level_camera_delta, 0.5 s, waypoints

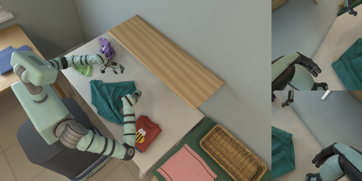R 11 1158 633, 4 99 14, 56 -14 82, 24, tips 13 21 104, 18 58 105, 4 58 106. L -122 1156 851, 15 99 -2, -97 14 -19, 24, tips 13 -21 104, 17 -58 105, 4 -58 105. Base. Camera 1276, 0 86 51, 100 0 0

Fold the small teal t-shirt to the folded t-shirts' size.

R501501501500500500500t500500500i500501500m500500500 L566563458505531515501t500500500i500499500m500500500 B500500500
